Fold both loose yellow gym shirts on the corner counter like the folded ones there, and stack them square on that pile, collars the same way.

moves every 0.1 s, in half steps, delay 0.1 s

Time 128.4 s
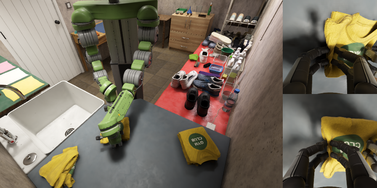C543 R450685382503599485522485404000t519491644i518506643m482507643r482491644e417649457 L455686350495596527479473594004t519513642i518493640m482491640r482509641e483616406

L500500506t500507503i500489505m500490504r500509504
L500502506t500510504i500485505m500486505r500514505
L501502508t500507503i500489504m500490504r500511504
L499502509t500505502m500493503r500509503
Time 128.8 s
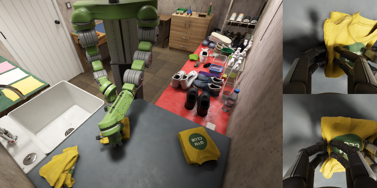C543 R450685382503599485522485404000t519491644i518506643m482507643r482491644e417649457 L455686351494596527478473594024t519522646i518482645m482482645r482520645e483617407

L502506510t500499501i500497502m500497502r500502502
L502508510t500496499i500503499m500503499r500495499
L500510511t500490497i500511497m500512497r500486496
L500510511t500485494i500520492m500521492r500478491
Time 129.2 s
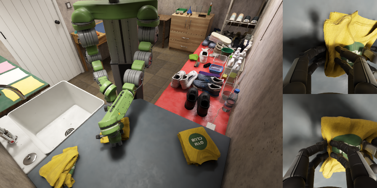C543 R450685382504599485522485404000t519491644i518506643m482507643r482491644e417649457 L455687352495596527478473594018t519519646i518485644m482485645r482517645e483618408

L501506508t500481492i500524489m500524489r500474488
L501506508t500484493i500521490m500521489r500477489
L501506508t500485494m500520491r500478490
Li500518491m500520490r500478489
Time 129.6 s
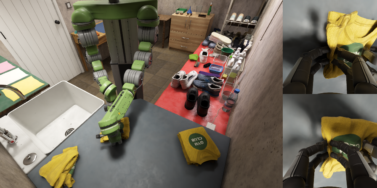C543 R450685382504599485522485404000t519491644i518506643m482507643r482491644e417649457 L455687353495596527479473594001t519512644i518494641m482492642r482510643e483618409

L501508508t500482492i500522488m500524487r500474486
L502510510t500480490i500525485m500527484r500470483
L502510510t500479489i500526484m500528483
L502510512t500479489i500527484m500529483r500469482
